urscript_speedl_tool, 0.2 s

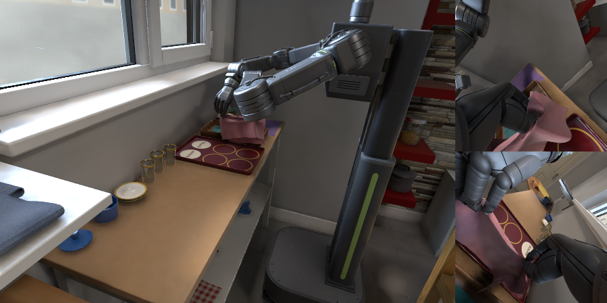R -2 368 1158, -20 98 8, -35 0 -94, 0, tips 18 39 100, 19 48 106, 4 30 101, -11 39 102, -23 40 92. L 138 367 1106, -5 100 2, -35 0 -94, 0, tips 16 -38 100, 15 -49 105, 4 -37 105, -11 -38 103, -23 -39 92. Base. Camera 514, 2 43 90, 100 -5 0

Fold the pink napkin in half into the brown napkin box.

speedl(in_tool([-0.021, -0.001, 0.013, 0.00, 0.00, 0.00]), a=5) # right
rq_move(255) # right
set_thumb([0.000, 0.000, 0.000]) # right
set_index([0.000, 0.000, 0.000]) # right
set_middle([0.000, 0.000, 0.000]) # right
set_ring([0.000, 0.000, 0.000]) # right
set_little([0.000, 0.000, 0.000]) # right
speedl(in_tool([-0.024, -0.001, 0.012, 0.00, 0.00, 0.00]), a=5) # left
rq_move(255) # left
set_thumb([0.000, 0.000, 0.000]) # left
set_index([0.000, 0.000, 0.000]) # left
set_middle([0.000, 0.000, 0.000]) # left
set_ring([0.000, 0.000, 0.000]) # left
set_little([0.000, 0.000, 0.000]) # left
set_base([0.000, 0.000, 0.00])
